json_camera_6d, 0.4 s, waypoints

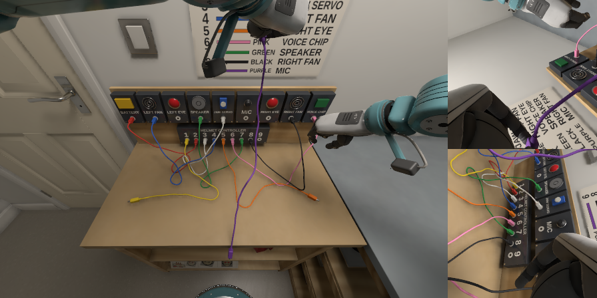R 271 -17 432, 24 38 89, -82 -41 40, 11, tips 15 28 124, 16 65 125, 6 43 74. L 78 -225 303, -8 -39 92, -100 7 -6, 0, tips 15 -36 123, 16 -57 124, 6 -36 70. Base. Head 0 46. Camera 494, 0 -70 -72
{"right": {"position": [0.271, -0.017, 0.432], "rotation": [-0.518, 0.830, -0.209, -0.820, -0.411, 0.398], "gripper": 0.011, "thumb": [0.015, 0.028, 0.124], "index": [0.016, 0.065, 0.125], "middle": [0.006, 0.043, 0.074]}, "left": {"position": [0.078, -0.225, 0.303], "rotation": [0.039, 0.920, 0.390, -0.996, 0.069, -0.063], "gripper": 0.000, "thumb": [0.015, -0.036, 0.123], "index": [0.016, -0.057, 0.124], "middle": [0.006, -0.036, 0.070]}, "base": [0.000, 0.000, 0.000], "head": [0.000, 0.801]}

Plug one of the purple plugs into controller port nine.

{"right": {"position": [0.271, -0.017, 0.432], "rotation": [-0.518, 0.830, -0.209, -0.820, -0.411, 0.398], "gripper": 0.011, "thumb": [0.015, 0.028, 0.124], "index": [0.015, 0.066, 0.125], "middle": [0.006, 0.043, 0.075]}, "left": {"position": [0.078, -0.224, 0.303], "rotation": [0.040, 0.920, 0.390, -0.995, 0.070, -0.064], "gripper": 0.000, "thumb": [0.017, -0.054, 0.116], "index": [0.019, -0.039, 0.116], "middle": [0.006, -0.037, 0.070]}, "base": [0.000, 0.000, 0.000], "head": [0.002, 0.801]}
